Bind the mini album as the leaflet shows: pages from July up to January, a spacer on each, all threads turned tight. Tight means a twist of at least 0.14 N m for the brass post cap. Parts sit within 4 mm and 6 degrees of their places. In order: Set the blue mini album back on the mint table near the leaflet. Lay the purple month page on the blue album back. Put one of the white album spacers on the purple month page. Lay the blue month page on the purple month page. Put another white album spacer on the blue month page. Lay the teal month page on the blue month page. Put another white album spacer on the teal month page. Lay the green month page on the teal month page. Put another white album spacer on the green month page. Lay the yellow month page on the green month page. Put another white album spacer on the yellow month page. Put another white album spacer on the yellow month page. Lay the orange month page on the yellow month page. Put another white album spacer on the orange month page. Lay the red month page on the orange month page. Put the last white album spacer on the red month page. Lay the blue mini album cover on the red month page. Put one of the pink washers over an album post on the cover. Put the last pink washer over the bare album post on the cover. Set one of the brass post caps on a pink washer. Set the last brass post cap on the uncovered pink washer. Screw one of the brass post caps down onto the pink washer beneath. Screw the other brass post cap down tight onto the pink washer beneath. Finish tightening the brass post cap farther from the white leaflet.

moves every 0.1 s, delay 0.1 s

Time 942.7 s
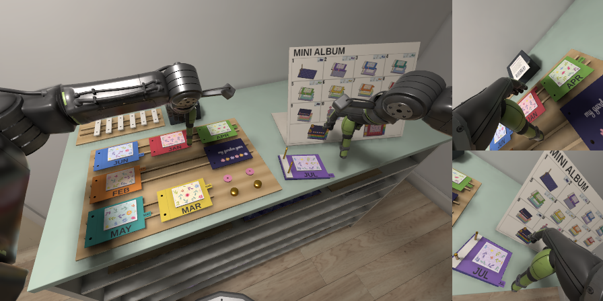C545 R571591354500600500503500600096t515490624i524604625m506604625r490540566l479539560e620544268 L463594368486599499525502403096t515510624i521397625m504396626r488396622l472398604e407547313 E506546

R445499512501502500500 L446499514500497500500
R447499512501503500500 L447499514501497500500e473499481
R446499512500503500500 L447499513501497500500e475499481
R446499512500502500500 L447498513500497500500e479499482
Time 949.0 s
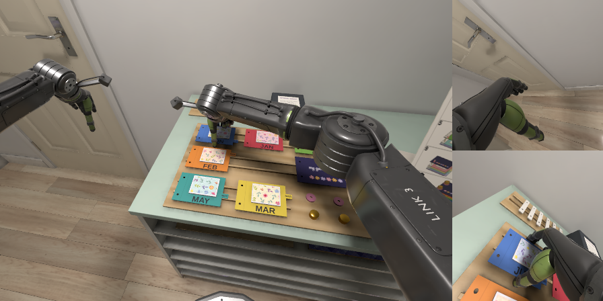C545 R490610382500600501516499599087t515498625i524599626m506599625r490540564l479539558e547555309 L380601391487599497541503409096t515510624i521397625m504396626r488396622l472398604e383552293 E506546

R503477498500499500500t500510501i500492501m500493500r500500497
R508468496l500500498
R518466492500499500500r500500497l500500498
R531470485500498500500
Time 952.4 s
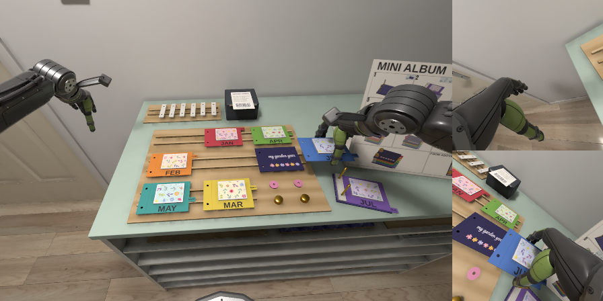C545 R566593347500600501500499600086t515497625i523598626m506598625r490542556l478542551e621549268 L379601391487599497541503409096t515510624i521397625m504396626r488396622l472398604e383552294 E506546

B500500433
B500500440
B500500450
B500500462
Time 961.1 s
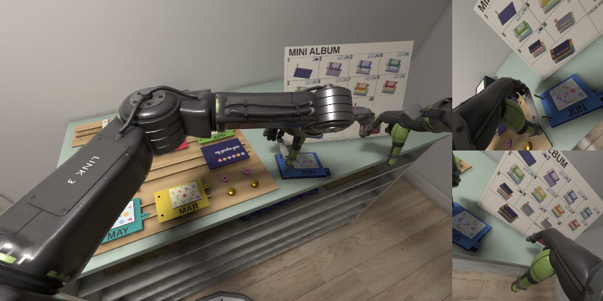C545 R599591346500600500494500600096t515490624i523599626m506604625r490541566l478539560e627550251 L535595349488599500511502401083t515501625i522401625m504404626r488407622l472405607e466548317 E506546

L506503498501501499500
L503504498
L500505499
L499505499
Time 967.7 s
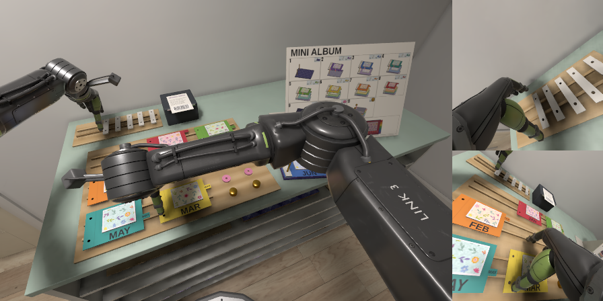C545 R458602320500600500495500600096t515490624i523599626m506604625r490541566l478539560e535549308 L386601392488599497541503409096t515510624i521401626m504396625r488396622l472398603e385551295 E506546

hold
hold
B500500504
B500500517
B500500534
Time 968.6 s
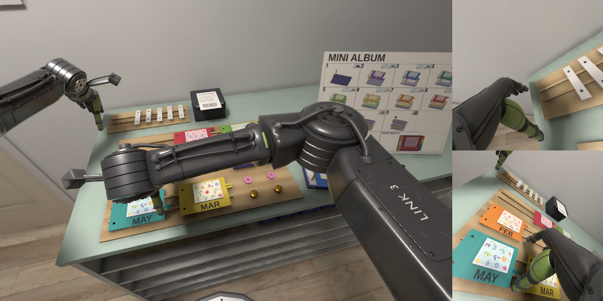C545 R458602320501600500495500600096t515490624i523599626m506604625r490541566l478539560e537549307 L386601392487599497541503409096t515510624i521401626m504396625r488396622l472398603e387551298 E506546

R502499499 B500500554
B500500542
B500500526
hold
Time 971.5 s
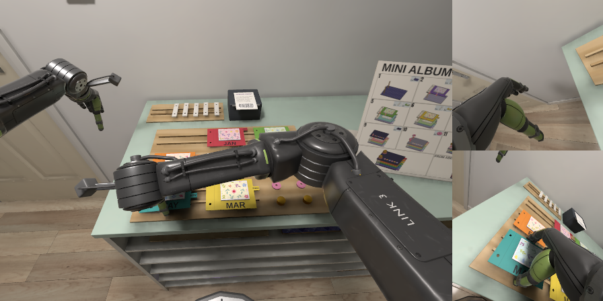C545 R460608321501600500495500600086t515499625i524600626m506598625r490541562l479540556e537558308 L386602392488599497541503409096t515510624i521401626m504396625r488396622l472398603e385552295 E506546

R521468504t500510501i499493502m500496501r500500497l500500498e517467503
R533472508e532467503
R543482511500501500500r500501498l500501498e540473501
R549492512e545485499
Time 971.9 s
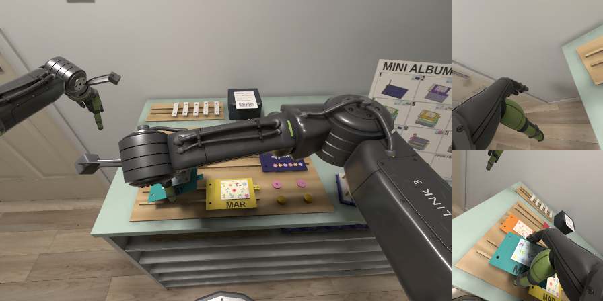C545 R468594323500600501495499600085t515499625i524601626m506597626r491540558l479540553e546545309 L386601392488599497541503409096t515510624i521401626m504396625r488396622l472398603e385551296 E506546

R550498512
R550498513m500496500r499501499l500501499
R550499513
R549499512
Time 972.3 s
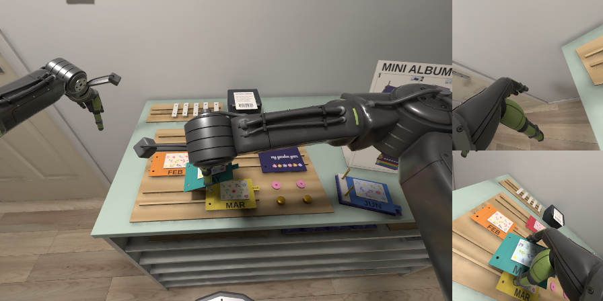C545 R489593329500600501495499600085t515499625i524600626m506596626r490541557l479541552e567542308 L386601392488599497541503409096t515510624i521401626m504396625r488396622l472398603e385551295 E506546

R550499512r500501499
R551499513
R550499512
R549499512500501500500
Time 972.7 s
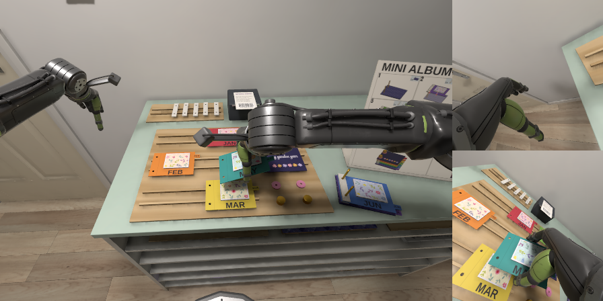C545 R511593335500600501495499600085t515499625i524600626m506596626r490542556l478542551e589544300 L385601392488599497541503409096t515510624i521401626m504396625r488396622l472398603e385551295 E506546

R549499513
R550499513
R550499512
R550499512
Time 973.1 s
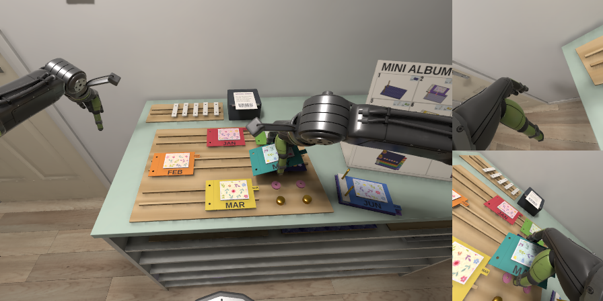C545 R533593340500600501496499600085t515499625i524600626m506596626r490543556l478542551e606547288 L385601392488599497541503409096t515510624i521401626m504396625r488396622l472398603e384551295 E506546

R548499512e522500473
R546499512
R540499510
R533499508
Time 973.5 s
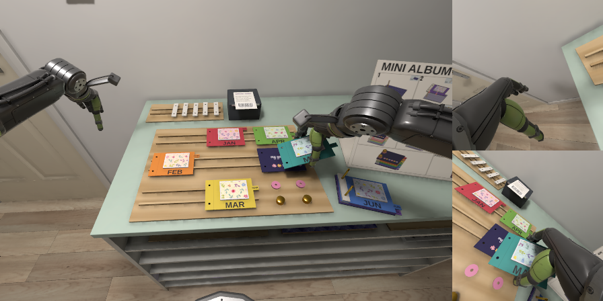C545 R554593346500600501496499600085t515499625i524600626m506596626r490543556l478542551e616548276 L385601392488599497541503409096t515510624i521401626m504396625r488396622l472398603e384551295 E506546

R525499506
R517499504
R509499502
hold
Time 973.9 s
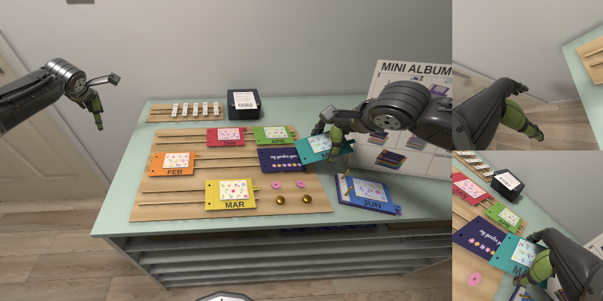C545 R565593349500600501496499600085t515499625i524600626m506596626r490543556l478542551e620549270 L385601392487599497541503409096t515510624i521401626m504396625r488396622l472398603e384551295 E506546

R500499499500501500500
hold
hold
R498499494
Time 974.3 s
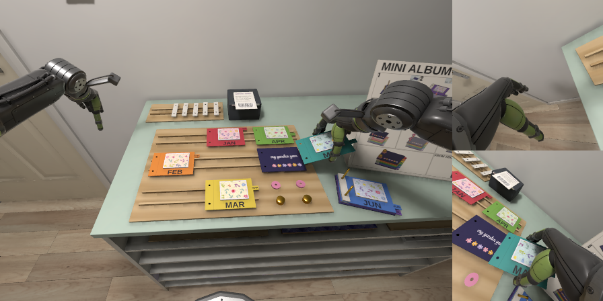C545 R566593349500600501497499600085t515499625i524600626m506596626r490543556l478542551e620549270 L385601392487599497541503409096t515510624i521401626m504396625r488396622l472398603e384551295 E506546

R496499490
R495499489
R495499490
R497499493
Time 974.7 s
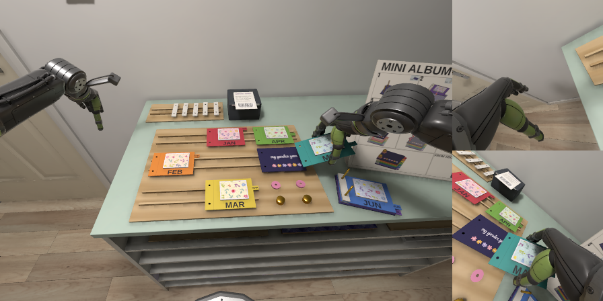C545 R564593346500600501497499600085t515499625i524600626m506596626r490543556l478542551e621549269 L385601392487599497541503409096t515510624i521401626m504396625r488396622l472398603e384551295 E506546

hold
hold
hold
B500500496
B500500483
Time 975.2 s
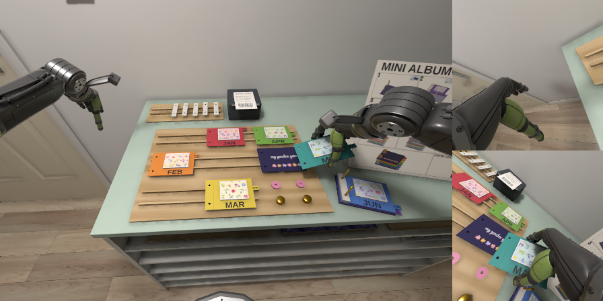C545 R563593345500600501497499600085t515499625i524600626m506596626r490543556l478542551e621549268 L385601392487599497541503409096t515510624i521401626m504396625r488396622l472398603e384551296 E506546

B500500466
B500500451
B500500441
B500500437
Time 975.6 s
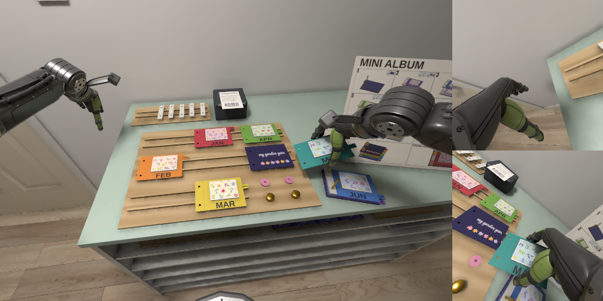C545 R563593345501600501497499600085t515499625i524600626m506596626r490543556l478542551e621549268 L385601392488599497541503409096t515510624i521401626m504396625r488396622l472398603e384551295 E506546

B500500438
B500500445
B500500458
B500500475
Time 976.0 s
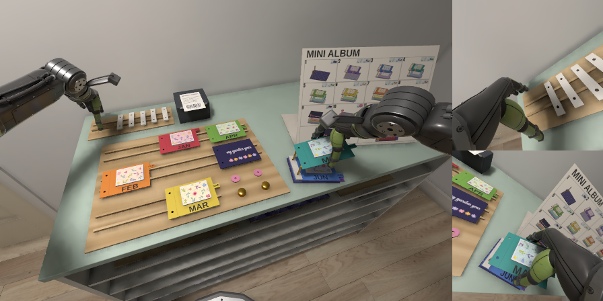C545 R563593345500600501497499600085t515499625i524600626m506596626r490543556l478542551e621549268 L385601392487599497541503409096t515510624i521401626m504396625r488396622l472398603e384551295 E506546

L500499499 B500500491
hold
hold
Rt499511501m501497500
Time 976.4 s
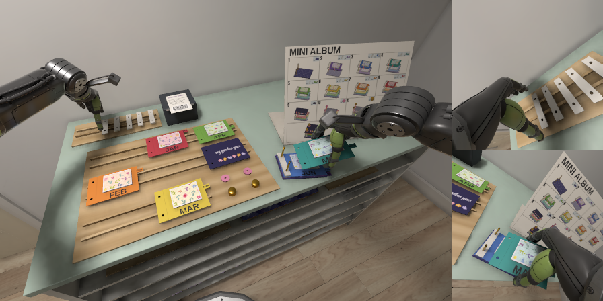C545 R563593345500600501497499600085t515499625i524600626m506596626r490543556l478542551e621549268 L385601392487599497541503409096t515510624i521401626m504396625r488396622l472398603e384551296 E506546

hold
hold
R501499500500500503500
R502500501499499506500
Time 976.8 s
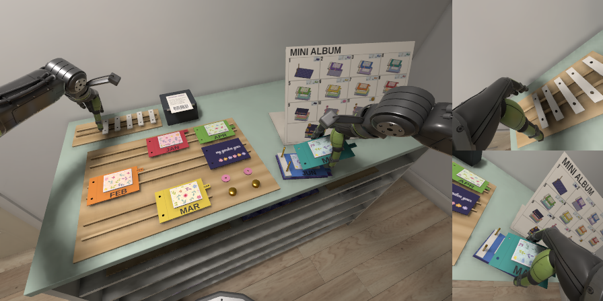C545 R563593345500600501497499600085t514499625i524600626m507597626r490543556l478542551e621549268 L385601392487599497541503409096t515510624i521401626m504396625r488396622l472398603e384551296 E506546

R503501503498499509500
R503501504498499512500t502510501m500496500
R504501505497498514500
R504501505497498516500
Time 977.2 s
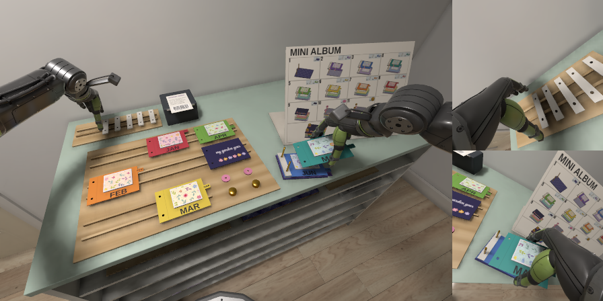C545 R563593346487599498496501600085t514499625i524600626m507597626r490543556l478542551e622550266 L385601392487599497541503409096t515510624i521401626m504396625r488396622l472398603e384551296 E506546

R504501505498498515500
R504501504498499513500
R502500503499499509500
R501500502499499506500
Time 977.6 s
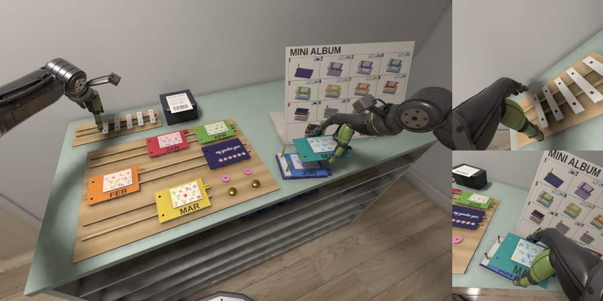C545 R564594349466594494492504600085t515499625i524600626m506596626r490543556l478542551e623553263 L385601392487599497541503409096t515510624i521401626m504396625r488396622l472398603e384551296 E506546

R501499501500500504500
hold
hold
hold
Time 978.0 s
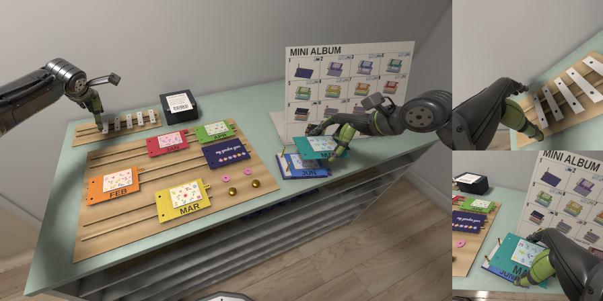C545 R564594350461592493491504600085t515499625i524600626m506596626r490543556l478542551e624554262 L385601392487599497541503409096t515510624i521401626m504396625r488396622l472398603e384551296 E506546

hold
hold
R500499498
R499499498
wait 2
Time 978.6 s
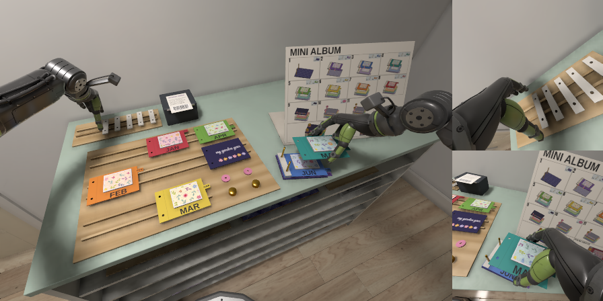C545 R564594349461592493492504600085t515499625i524600626m506596626r490543556l478542551e624554262 L385601392487599497541503409096t515510624i521401626m504396625r488396622l472398603e384551296 E506546

hold
R494501498
R488502498500501500500
R483503497
R482504497500501501500
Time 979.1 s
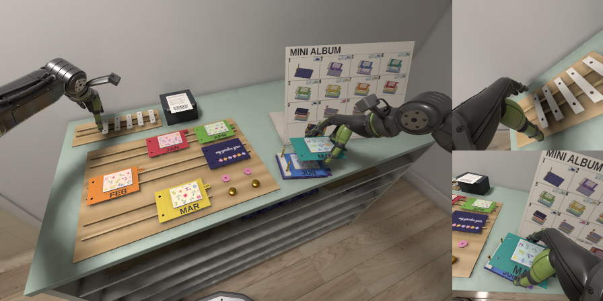C545 R561595349461592494492504600085t515499625i524600626m506596626r490543556l478542551e623554263 L385601392487599497541503409096t515510624i521401626m504396625r488396622l472398603e384551296 E506546

R486506498500501501500
R494508498
R498507498
R500506499
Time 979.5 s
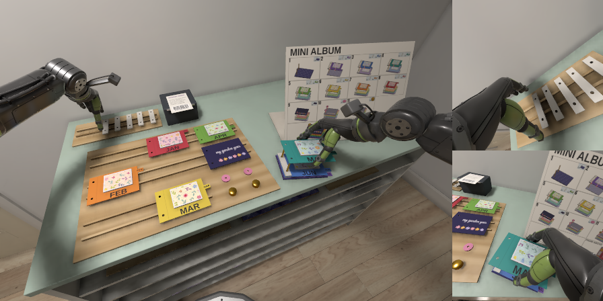C545 R556598348460591494493504600085t515499625i524600626m506596626r490543556l478542551e622556265 L385601392487599497541503409096t515510624i521401626m504396625r488396622l472398603e384551296 E506546

R500506499e499499502
R500505499
R500502499
hold
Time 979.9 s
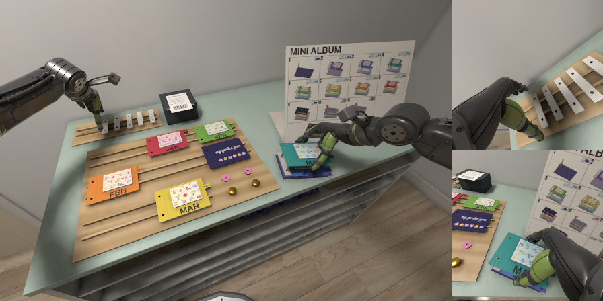C545 R555600348460591494493504600085t515499625i524600626m506596626r490543556l478542551e622555266 L385601392487599497541503409096t515510624i521401626m504396625r488396622l472398603e384551296 E506546

R501499499
hold
L500500499
R500502499 L500504499
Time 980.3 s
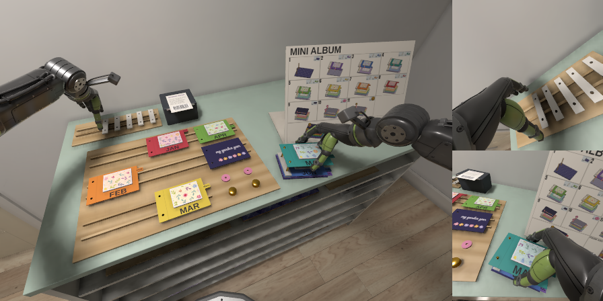C545 R556601348460591494493504600085t515499625i524600626m506596626r490543556l478542551e622555265 L385601392487599497541503409096t515510624i521401626m504396625r488396622l472398603e384551296 E506546

R501505499 L500509499499500499500
R501509499 L500513499
R501512500 L501514499499501500500
R500511499 L500512499
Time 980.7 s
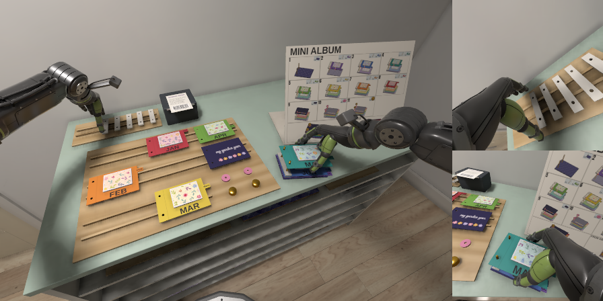C545 R556603348460591494493504600085t515499625i524600626m506596626r490543556l478542551e622556265 L385605392488599496541501409096t515510624i521401626m504396625r488396622l472398603e385553296 E506546

R500508499 L500508499
R500504499 L500504499
R500501499
hold
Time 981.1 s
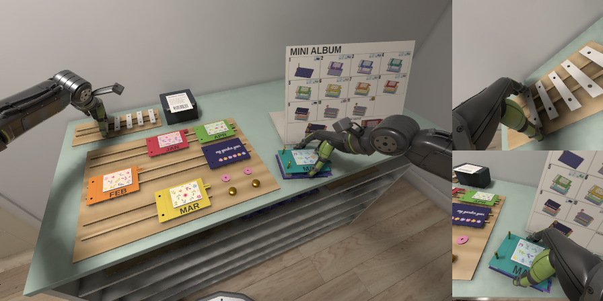C545 R556607348460591494493504600085t515499625i524600626m506596626r490543556l478542551e622558265 L385609392488599496540501409096t515510624i521401626m504396625r488396622l472398603e385555296 E506546

hold
Rt501508501i500494501m499497500 Lt500494500i500500499m500507500r500505500l500505502
Rt500503500i500498500m500499500 Lt500488500i500507499m500513500r500511500l500510505
Rt500499500i500501500m500501500 Lt500488500m500513500r500511500
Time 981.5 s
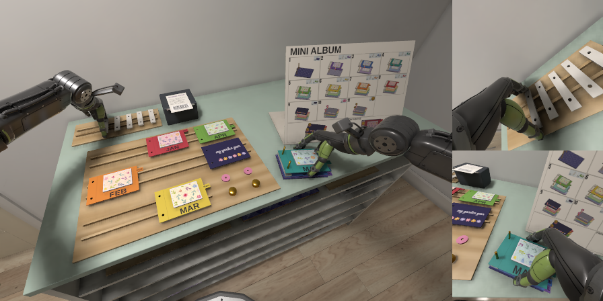C545 R556607348460591494493504600085t515499625i524600626m506596626r490543556l478542551e622558265 L385609392488599496540501409091t515507624i521403627m504399625r488398622l473401605e385555296 E506546

Rt500497500i500502499m500504500 Lt500498501i500496499m500498500r500502500l500499500
Rt500496500i500502500m500504500 Lt500495502i500500501m500495500r500498500
Lt501490503i500505503m500496501
Rt500497500m500504500r500499501l500499501 Lt500487502i500506501
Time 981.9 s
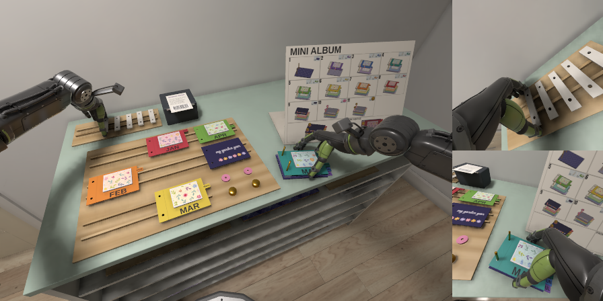C545 R556607348460591494493504600092t515495625i524602625m506600626r490543556l478542551e622558265 L385609392488599496540501409086t515502625i521399626m504402625r488404622l473405607e385555296 E506546

Rt500497500r500497503l500500503 Lt500487501i500507502m500504501r500502500l499500500
Rt500497499r500498506l500499503 Lm500503500
Rr500499504l501497504 Lt501488501
R500498499i500501500r500500503l501498505 L500498499i499508502
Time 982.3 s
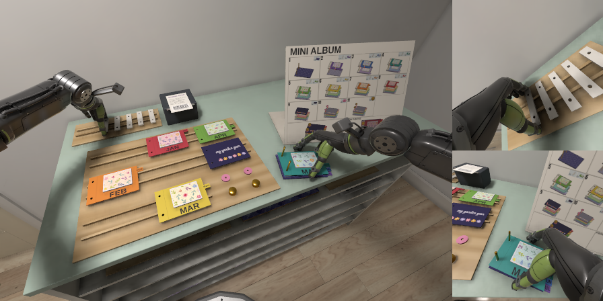C545 R556607349460591494493504600096t515491624i524603625m506603626r490540560l478541554e622558266 L385609392488599496540501409082t514500625i522399626m504406626r488405622l472406608e385555296 E506546

R500491499r500500502l500500503 L500491499t502490501l500498499
R501482499r500500502l500501503 L501482499
R503474499500500498500r500500502l500500502 L503474498t501492500m500501500
R507468499501500495500r500500502 L508466497500501499500i500501500r500501500l500498499
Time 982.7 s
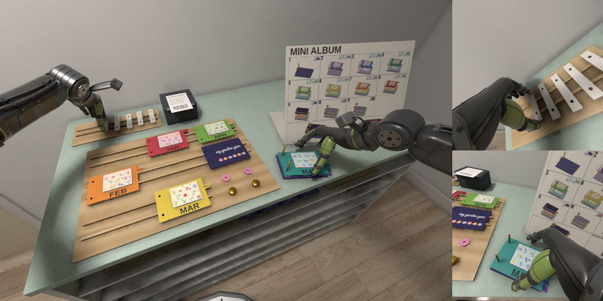C545 R556602348460591494493504600096t515490624i524603625m506603626r490540563l478540558e622557265 L385604392488599496541501409069t516490626i521407628m504406626r488405622l473407608e385553296 E506546

R520469498501500492500r500500502 L517463494500502499500t499509498i500493498m500504500r500504500l500501500e500485500
R519482498501500494500r500500502 L516477494t499509498i500500497e500489500
R509494499
L501500499i501503498l499497499
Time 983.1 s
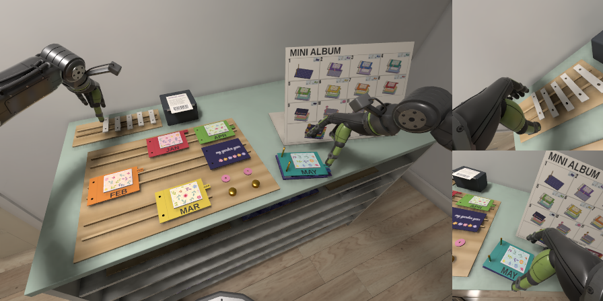C545 R562593348468595495494503600096t515490624i524602625m506603626r490540565l478539559e623553264 L391593391489599496539501408072t515496625i520407627m504410626r488409622l474411609e384549296 E506546

Lt500496500i500494499m500501499
Lt500499500i500502500m500500499
Lt500501500i500503500
R502498499 Lt500511500i500496500m500490500r500492500l499493497
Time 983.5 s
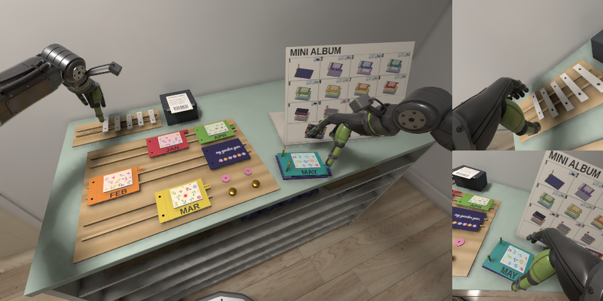C545 R562593348468595495494503600096t515490624i524602625m506603626r490540566l478539559e623553264 L391594391489599496539501408071t515495624i521407625m504410625r488409622l473410609e384549295 E506546

R506494499 Lt500515499i500489500m500486500r500487500l499488495
R512491499 L500498499
R521493498500500498500 Li500495499m500494500
R530496498501500495500
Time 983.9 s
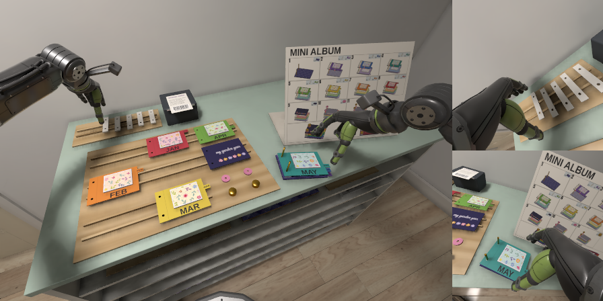C545 R566591348468595495494503600096t515490624i524602625m506603626r490540566l478539559e624552262 L391593391489599496539501408096t515509624i521397625m504397625r488397622l472400605e384549295 E506546

R537497498502500491500 Ll500498499
R541498497502500488500 L499500500
R542499497502500487500 L496504502
R539499498502499487500 L492509505
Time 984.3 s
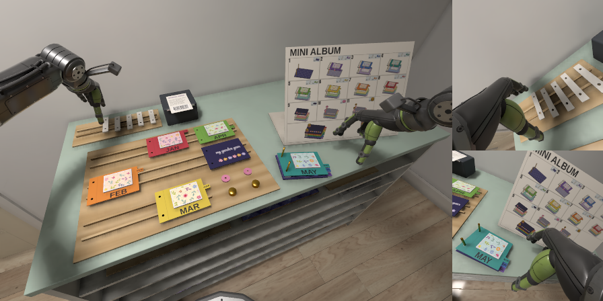C545 R583591347482598497494502600096t515490624i524602625m506603626r490540566l478539559e626551257 L390594391489599496539501408096t515510623i521401626m504396625r488396622l472398603e384549296 E506546

R534499498502499489500 L489512507500499500500
R527499498502500491500 L488512508
R521499498501500493500 L489511506
R513499498500500496500 L493507504
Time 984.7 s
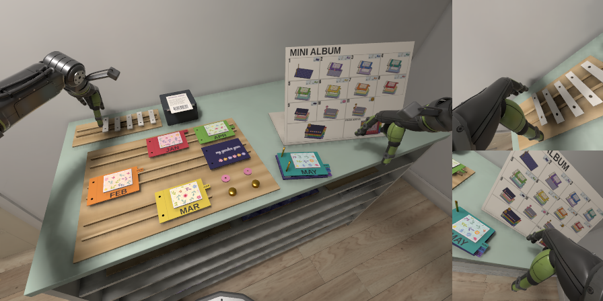C545 R597591347498600500493500600096t515490624i524602625m506603626r490540566l478539559e627551252 L385599394489599496540500408096t515510623i521401626m504396625r488396622l472398603e386551298 E506546

R506499499 L496503501
R502499499
hold
L500498499
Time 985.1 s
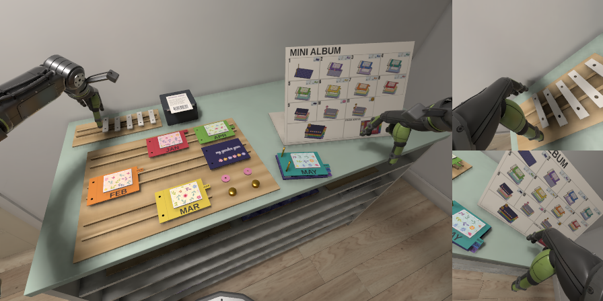C545 R600591347500600500493500600096t515490624i524602625m506603626r490540566l478539559e628551252 L384601395489599496540501408096t515510623i521401626m504396625r488396622l472398603e387552298 E506546

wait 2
L500503499
L500509499
L500514500500499500500
L500515500
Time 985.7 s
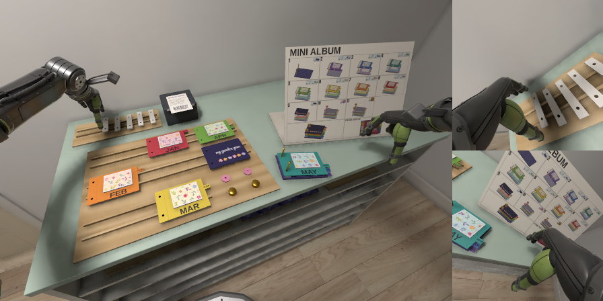C545 R600591347500600500493500600096t515490624i524602625m506603626r490540566l478539559e628551252 L384603395489599496540501408096t515510623i521401626m504396625r488396622l472398603e387553298 E506546

L500514499
L500511499
L500505499
hold
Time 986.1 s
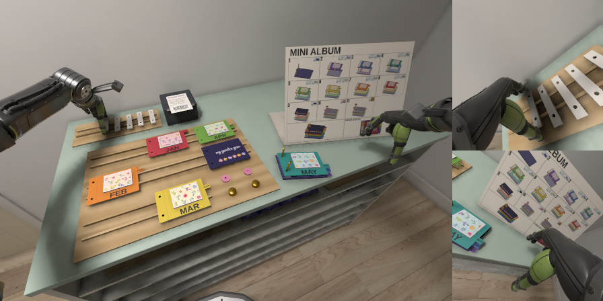C545 R600591347500600500493500600096t515490624i524602625m506603626r490540566l478539559e628551252 L384609395489599496540501409096t515510623i521401626m504396625r488396622l472398603e387555299 E506546

L500499499
hold
hold
hold
